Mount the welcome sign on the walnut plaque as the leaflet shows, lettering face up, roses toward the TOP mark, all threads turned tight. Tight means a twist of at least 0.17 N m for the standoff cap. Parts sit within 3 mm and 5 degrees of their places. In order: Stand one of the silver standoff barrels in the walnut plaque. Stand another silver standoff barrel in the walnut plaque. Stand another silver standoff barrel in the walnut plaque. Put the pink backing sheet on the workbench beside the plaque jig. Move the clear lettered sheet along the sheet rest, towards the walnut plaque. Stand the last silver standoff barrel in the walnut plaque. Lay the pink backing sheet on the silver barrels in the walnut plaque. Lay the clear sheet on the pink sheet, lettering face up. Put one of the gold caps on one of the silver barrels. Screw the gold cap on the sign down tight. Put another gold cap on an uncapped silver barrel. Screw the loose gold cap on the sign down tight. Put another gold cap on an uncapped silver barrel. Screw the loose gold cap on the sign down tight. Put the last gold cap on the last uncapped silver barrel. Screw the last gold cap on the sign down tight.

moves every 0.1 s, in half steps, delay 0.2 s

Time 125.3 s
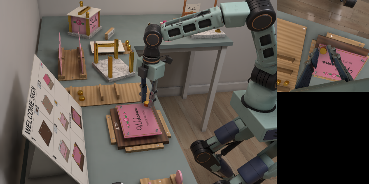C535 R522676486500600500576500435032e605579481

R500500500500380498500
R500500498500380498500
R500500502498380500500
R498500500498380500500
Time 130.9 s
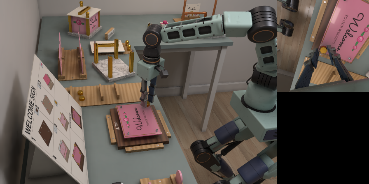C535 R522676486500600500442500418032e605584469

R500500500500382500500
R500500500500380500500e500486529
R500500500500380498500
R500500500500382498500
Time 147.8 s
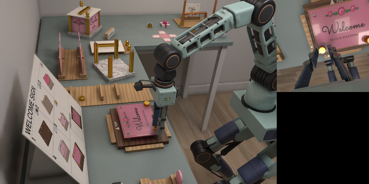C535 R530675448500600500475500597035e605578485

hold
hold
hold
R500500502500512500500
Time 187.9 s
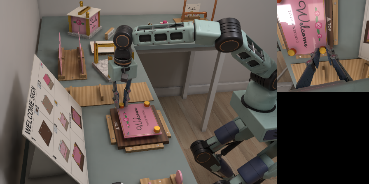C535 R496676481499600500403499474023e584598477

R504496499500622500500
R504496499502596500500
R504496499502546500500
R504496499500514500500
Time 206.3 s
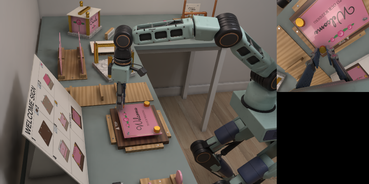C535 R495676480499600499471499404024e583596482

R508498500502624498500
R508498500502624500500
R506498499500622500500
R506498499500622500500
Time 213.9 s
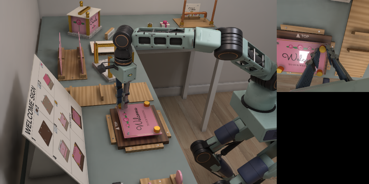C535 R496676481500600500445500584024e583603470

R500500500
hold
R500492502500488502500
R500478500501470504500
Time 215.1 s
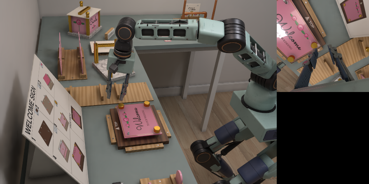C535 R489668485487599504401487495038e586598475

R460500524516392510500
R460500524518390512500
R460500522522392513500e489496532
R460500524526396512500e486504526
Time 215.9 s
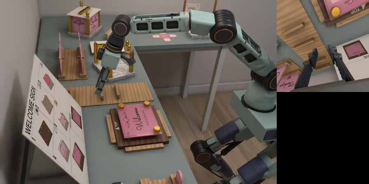C535 R471668496468595499512503401038e581596489

R458502524540398515500
R460500526537400516500
R460500522540400515500
R460504524544400516500
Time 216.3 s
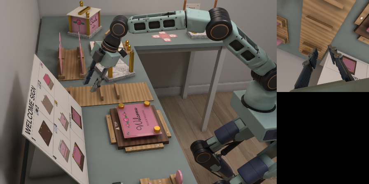C535 R462668501458591498574533442038e579596496

R463510521550400517500
R464512523555404518500
R465516521559406519500
R465518519559410519500e493510521
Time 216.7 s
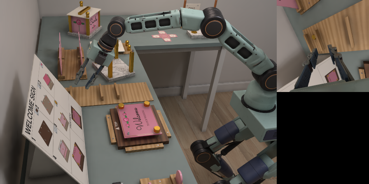C535 R454669506450586495584550520038e576599505

R467518520559410519500e495510525
R470518518559412519500e493512541
R472518516552424517500e492516556
R479512512536442512500e494520558
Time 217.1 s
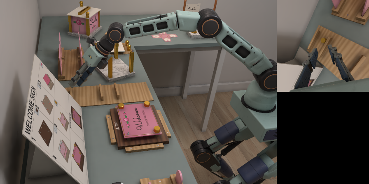C535 R447673510442581496548538579038e574601511

R484508509529454508500e494526566
R486510507525462507500e494536576
R489508506519468508500e495544579
R491500506513478507500e497540563
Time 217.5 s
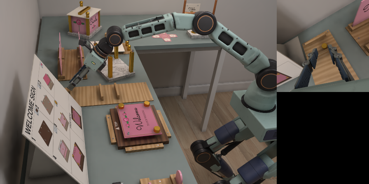C535 R443676513437577492502511599038e573606523

R495496503507490504500e499522533
R498498500
hold
hold
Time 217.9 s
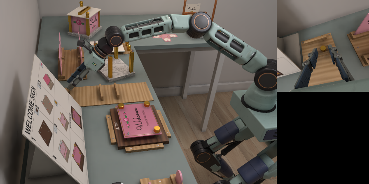C535 R441676514435576491485499599038e572614536

R491512496
R481522494
R475530495e478548495
R475526495e480556500
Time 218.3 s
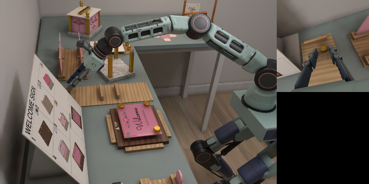C535 R439678514435576490485500599038e571615535

R477524495e482550496
R480520496e485540493
R490512500e492524498
hold
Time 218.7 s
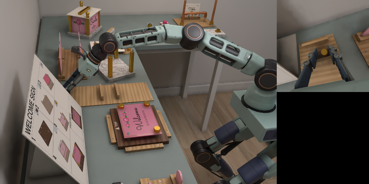C535 R434683512436576490485500599038e566626534

hold
R500498502500500502474
hold
R500500500
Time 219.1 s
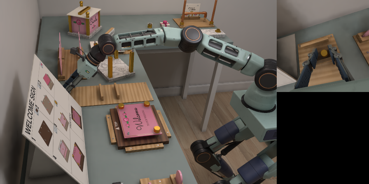C535 R433684513435576490485500599038e565629534

hold
hold
hold
hold
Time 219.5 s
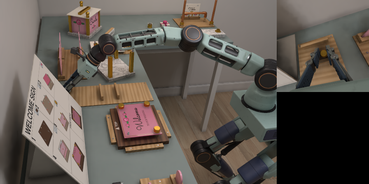C535 R433684513435575490485500599024e565628534

hold
R502472500
R509442498e505482503
R523420487e516464512
R539426472500498500500e529442518
R558450451e538428524
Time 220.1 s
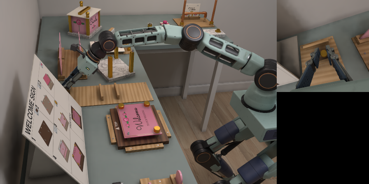C535 R434678512435575490485500599023e566626535

R573482438498496498500e544428524
R578498431498496498500e544432516
R580500431e544438505
R583500430500496498500
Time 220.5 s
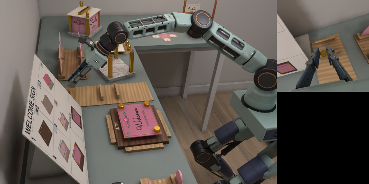C535 R446668503435575489483500599023e574612539

R581500429
R578500431498496498500
R579500429498496498500
R580500431500496500500
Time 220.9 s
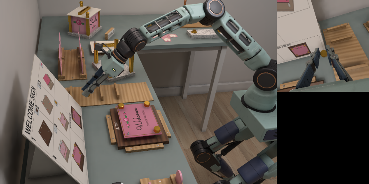C535 R463668488435575488481499598023e583598538

R581498429500496500500e535456471
R579500427
R579500429500496498500
R579500429500496498500
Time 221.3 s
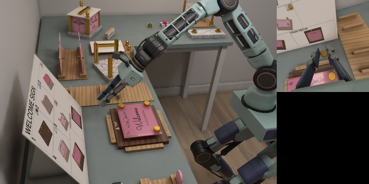C535 R481668473435575486479500598023e592587532

R579498429
R576500432500496498500
R575500436e527478471
R560500447e519486478
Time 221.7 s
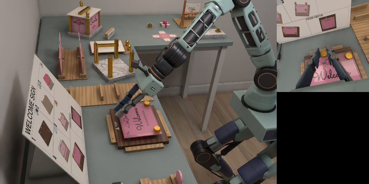C535 R496668459436575485477500597023e599579523

R541500464500498500500
R521500480
hold
hold
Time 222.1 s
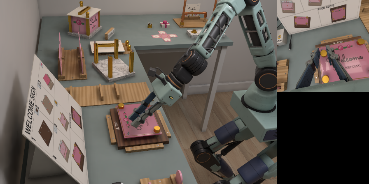C535 R511668446436575484475499597023e604575518

hold
R500500500
hold
R493504496
R477510491
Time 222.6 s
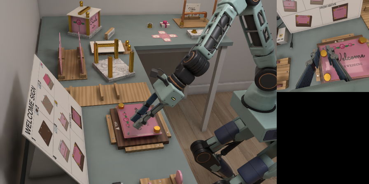C535 R512668445436575484475500597023e604575517

R466516489
R465518490
R477516491
R489516496
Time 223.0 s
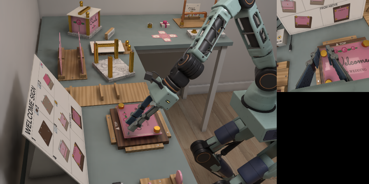C535 R506670443437576484475500597023e600578517

R496514499
R500514500
R502510500
R502506500
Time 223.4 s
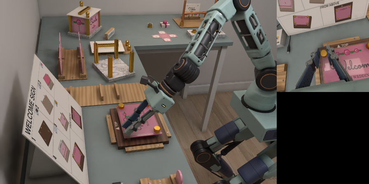C535 R504673442436575484475500597023e595580516

hold
hold
R500506500500500498511
hold
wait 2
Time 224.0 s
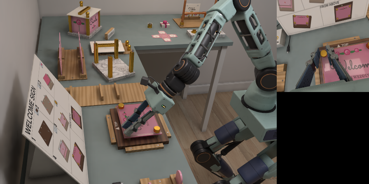C535 R504674442436575484475500597023e595580515

hold
hold
R500500500502502490500
R498502502506504473500
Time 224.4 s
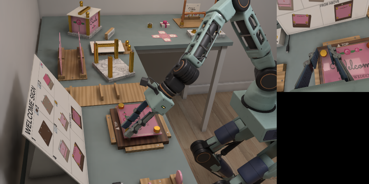C535 R504675442437576484475500597034e595581515

R498502502511504457500
R500504500513502450500e427566499
R502504498511502447500
R502506502513504448500
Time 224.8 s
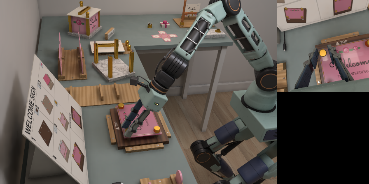C535 R504675443455589490477500597034e588586517

R502504500512504452500
R502504500511504459500
R502502502508502473500
hold
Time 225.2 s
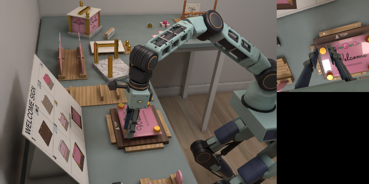C535 R504675442488599497479501598034e573603508

hold
hold
hold
hold
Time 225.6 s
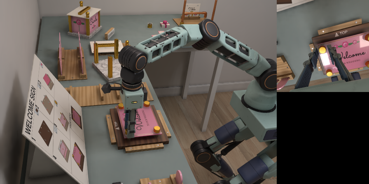C535 R505676442500600500479500598034e570609501

hold
hold
R500498500
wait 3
R500500500500500500478
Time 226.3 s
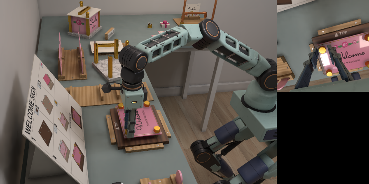C535 R504675443500600500479500598034e570609501

hold
hold
hold
hold
hold
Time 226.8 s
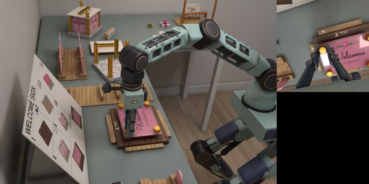C535 R504675442500600500479500598024e570609501

R500500502500528500500
R500500502500576500500
R500500502500608500500
R500500502502620500500e506494489
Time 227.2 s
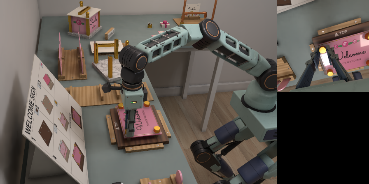C535 R504675442500600500482500598024e570608501

R499500504502622500500
R499500506502622500500
R501500506502622500500
R501500506502620500500
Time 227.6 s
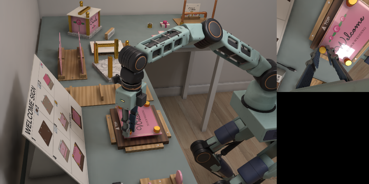C535 R504675442500600499565500576024e572607498

R501500506502620500500
R503500507502622500500
R502500509502624500500e508490490
R505498507502622498500e508492490
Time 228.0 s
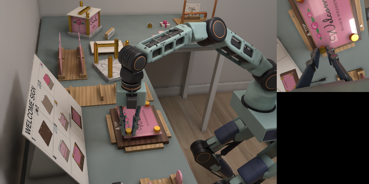C535 R504675442500600499600500508024e574604495

R505498507502622498500
R505498505502622498500
R505498505502622498500
R505498505502622500500
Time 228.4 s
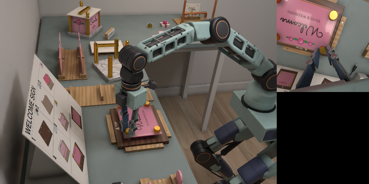C535 R504676442500600499559499419024e576601493

R507498504502622500500
R507498504500622500500e507492487
R505498503500622498500
R506498501500620498500
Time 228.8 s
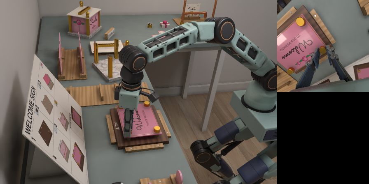C535 R504676442499600500473499404024e579599489

R506498501500620500500
R506498501502620500500
R504498501502622500500
R504498501500622500500
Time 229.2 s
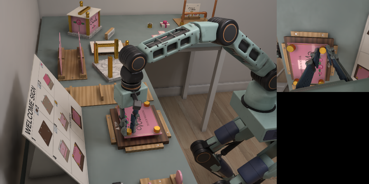C535 R504676443500600500408499461024e580598486

R504498501500594500500
R502498500502546500500
hold
hold
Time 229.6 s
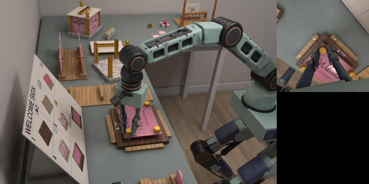C535 R504676442500600500409500541024e582598482

R502498500500500500510
R502498500500500500508
hold
hold
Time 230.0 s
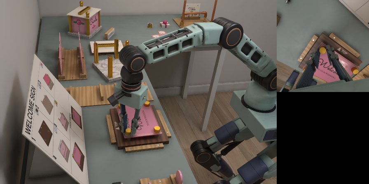C535 R504676442500600500411500546023e582598481

R500500500500492500500
R500500500500450500500e495498515
R500500500500406500500
R500500500500384500500
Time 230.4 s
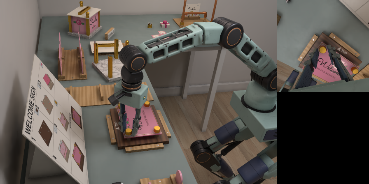C535 R504675443500600500410500544032e582598481

R500500498500380498500
R500500500500380498500
R500500502500380498500
R500500500498380498500
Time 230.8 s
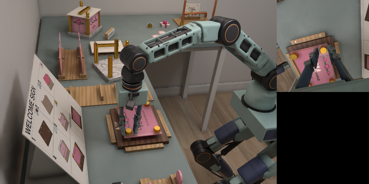C535 R504675442500600500402500478032e581598485

R498500500498382498500e487510522
R500502500500382500500
R500500500500380500500
R500500498500380498500
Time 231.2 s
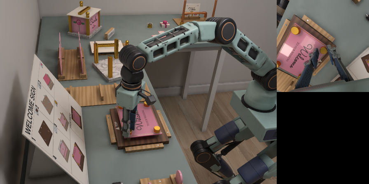C535 R504675443500600500466500406032e578599489

R500500500500380498500
R500500500500382500500e488512520
R500500500500380500500
R500502502500382498500
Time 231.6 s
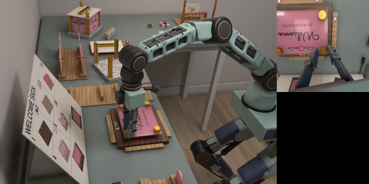C535 R504675443500600500553500415032e576601492

R500500500500378498500
R500500498500380500500
R500500500500380500500
R500500500500382498500
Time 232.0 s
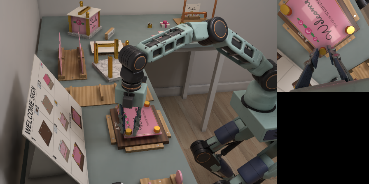C535 R504675443500600500597500478032e574603495

R500500500500382498500e487518514
R500500500500380500500
R500502502500380500500
R500500498500380498500
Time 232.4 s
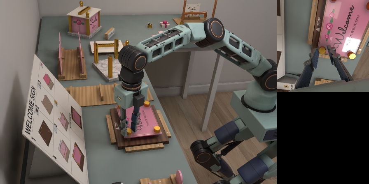C535 R504675442500600500571500571032e572606498

R500500500500388498481
R500500500500428500500
R500500500
hold
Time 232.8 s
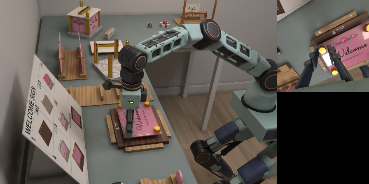C535 R504675443500600500491500600031e570609500

R500500502500510500500
R500500502500550500500e500498498
R500500502500594500500
R500500502500618500500
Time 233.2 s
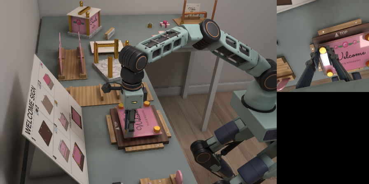C535 R504675442500600500482500598024e570609500

R500500502502622500500
R501500504502622500500e508490491
R501500504502622500500
R501500504502624500500
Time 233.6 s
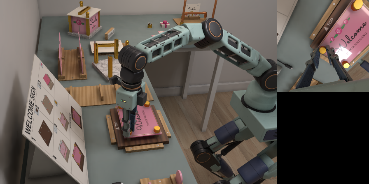C535 R504675442500600500556500583024e572607498

R501500504502624500500
R503498507502622500500
R503498507500622500500
R503498505500624500500
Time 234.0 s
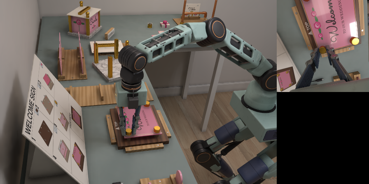C535 R504675442500600499598500518024e574604496

R503498505502620498500e509494488
R503498505502620498500
R503498503502622500500
R503498503502622500500
